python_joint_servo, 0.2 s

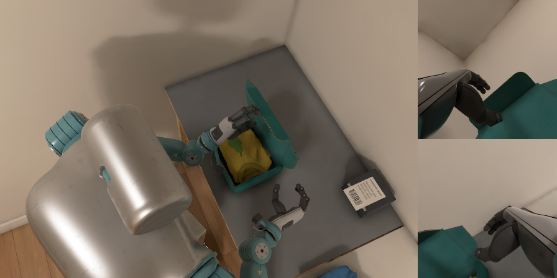R joints -10 35 -28 129 -41 -40 145, 440 -168 180, 70 67 -26, 69 -72 0, 45, tips 15 16 124, 21 76 125, 4 77 125. L joints 19 22 -53 99 -119 -49 131, 502 43 256, 95 -31 -3, -2 1 -100, 60, tips 15 -9 124, 21 -84 126, 4 -84 125. Torso joints 345. Base. Camera 26 -263 1254, 30 32 -90, 73 -69 0
right.servo_j([-0.183, 0.611, -0.482, 2.260, -0.722, -0.694, 2.535])
right.gripper.move(0.045)
right.move_thumb(0.015, 0.016, 0.124)
right.move_index(0.021, 0.076, 0.125)
right.move_middle(0.004, 0.077, 0.125)
left.servo_j([0.325, 0.384, -0.927, 1.729, -2.072, -0.847, 2.285])
left.gripper.move(0.060)
left.move_thumb(0.015, -0.009, 0.124)
left.move_index(0.021, -0.084, 0.126)
left.move_middle(0.004, -0.084, 0.125)
torso.move(0.345)
base.move(0.000, 0.000, 0.000)

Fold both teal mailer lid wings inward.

right.servo_j([-0.180, 0.610, -0.483, 2.257, -0.720, -0.694, 2.534])
right.move_middle(0.004, 0.076, 0.125)
left.servo_j([0.326, 0.383, -0.927, 1.726, -2.072, -0.847, 2.287])
left.move_thumb(0.015, -0.009, 0.125)
left.move_middle(0.004, -0.085, 0.125)
base.move(-0.034, 0.006, -0.002)
